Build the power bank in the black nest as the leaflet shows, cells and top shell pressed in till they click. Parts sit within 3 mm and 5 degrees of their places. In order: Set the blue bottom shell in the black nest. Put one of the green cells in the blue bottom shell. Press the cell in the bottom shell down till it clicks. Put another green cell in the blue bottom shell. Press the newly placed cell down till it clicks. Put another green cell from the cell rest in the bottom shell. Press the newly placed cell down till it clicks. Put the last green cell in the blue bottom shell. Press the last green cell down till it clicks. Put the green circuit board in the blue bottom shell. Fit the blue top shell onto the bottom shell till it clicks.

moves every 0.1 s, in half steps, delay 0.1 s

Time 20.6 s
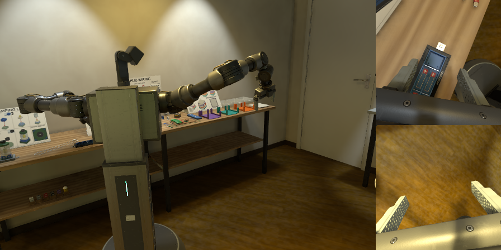C517 R610586619511590542586470542110e552530553 L331632691536587535570499429070e262570626

R500478498e500480498 L500480500e500478500
R498468500e502470500 L498468498e500468498
R500460502e500460500 L500458500e500460498
R500452502e498452502 L500452500e500456498
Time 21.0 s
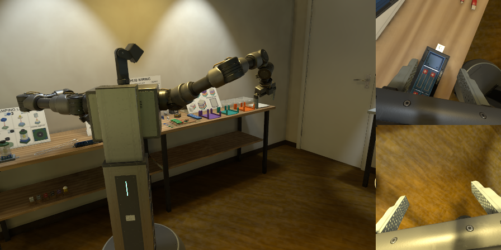C517 R610581619512590542586470542110e552524553 L331627691536587535570499429070e262564626

R500448500e498452502 L500450500e500456500
R500448498e498452500 L500450500e500454500
R500456498e500456500 L500456498e500456500
R500458500e500458500 L500458500e500456500
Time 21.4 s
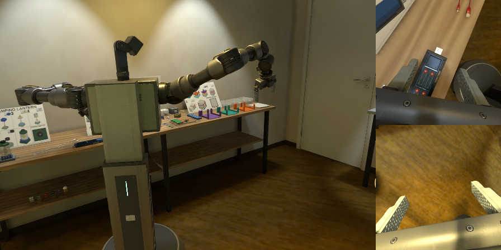C517 R610570619512590542586470542110e551514553 L331616691536587535570499429070e262554626

R500456502e500458500 L500456500e500456498
R500458500e500458500 L500458500e500458500
R498458500e500458500 L500458500e500458498
R498460500e500460500 L500460500e500460500
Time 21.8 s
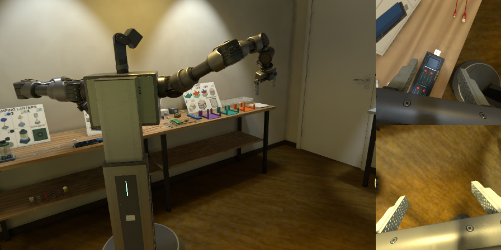C517 R610561619511590542586470542110e551505553 L331608691536587535570499429070e262545626

R500462500e500460500 L500460500e500462500
R500460500e500460500 L500460500e500460500
R500458500e500460500 L500460500e500458498
R500462500e500462500 L500462500e500462498
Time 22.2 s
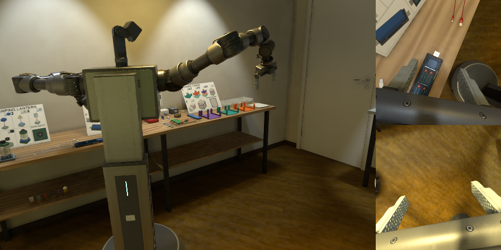C517 R610552619511590542586470542110e551496553 L331599691536587535570499429070e262537626

R500462500e500462500 L500462500e500464498
R500460500e500460500 L500460500e500462500
R500460500e500460500 L500460500e500460500
R500462500e500462500 L500462500e500460498
